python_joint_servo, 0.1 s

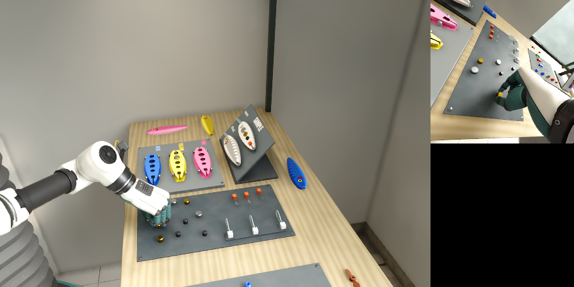R joints -27 38 107 -4 -68 84, 285 -480 18, 0 0 -100, 49 -87 0, 3, tips 15 34 125, 16 59 126, 7 44 70, -10 40 61, -21 39 55. Torso joints 430. Base. Camera -148 -978 646, 69 49 -53, 56 -83 -4
arm.servo_j([-0.478, 0.659, 1.869, -0.073, -1.185, 1.460])
arm.gripper.move(0.003)
arm.move_thumb(0.015, 0.034, 0.125)
arm.move_index(0.016, 0.059, 0.126)
arm.move_middle(0.007, 0.044, 0.070)
arm.move_ring(-0.010, 0.040, 0.061)
arm.move_little(-0.021, 0.039, 0.055)
torso.move(0.430)
base.move(0.000, 0.000, 0.000)

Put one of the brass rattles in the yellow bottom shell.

arm.servo_j([-0.496, 0.716, 1.932, -0.033, -1.236, 1.488])
arm.gripper.move(0.000)
arm.move_thumb(0.015, 0.042, 0.123)
arm.move_index(0.017, 0.050, 0.123)
arm.move_middle(0.007, 0.044, 0.067)
arm.move_ring(-0.010, 0.041, 0.058)
arm.move_little(-0.021, 0.040, 0.053)
